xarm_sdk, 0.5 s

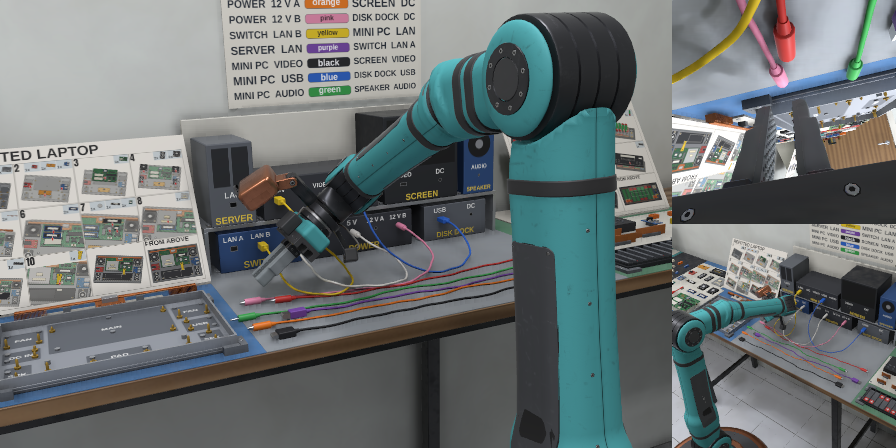R 644 132 49, 9 77 -63, -99 11 0, 15. Camera -426 499 415, 88 -42 -24, -44 -90 -4
arm.set_servo_cartesian([644.0, 132.4, 48.7, -179.7, 50.8, -96.2])
arm.set_gripper_position(116)

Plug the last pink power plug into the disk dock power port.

arm.set_servo_cartesian([644.8, 132.2, 43.4, -179.9, 51.4, -96.1])
arm.set_gripper_position(152)
